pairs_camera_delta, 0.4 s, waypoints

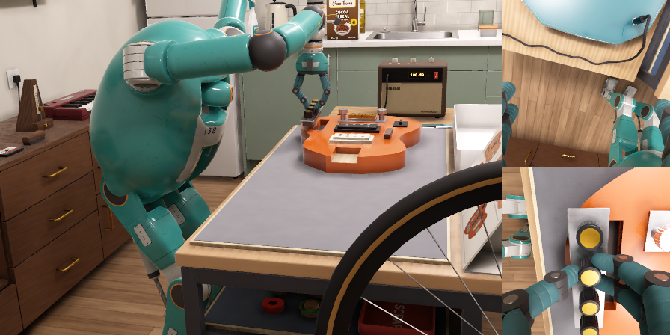R 172 -178 1805, 3 95 30, 97 4 -23, 10, tips 0 -14 145, 12 13 146, -12 14 146. L 217 -365 2137, 5 96 29, -8 29 -95, 126, tips 0 75 145, 12 -74 147, -12 -74 147. Base. Camera 1324, -4 -96 -29

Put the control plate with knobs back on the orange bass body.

R: position x=+10 y=+3 z=-4 rotation rx=-0.4 ry=+0.0 rz=+0.1 grip=-10 thumb thumb_x=+0 thumb_y=+14 thumb_z=-7 index index_x=+0 index_y=-11 index_z=-4 middle middle_x=+0 middle_y=-14 middle_z=-6 | L: position x=+0 y=+0 z=+0 | base forward=+0 left=+0 turn_left=+0.0
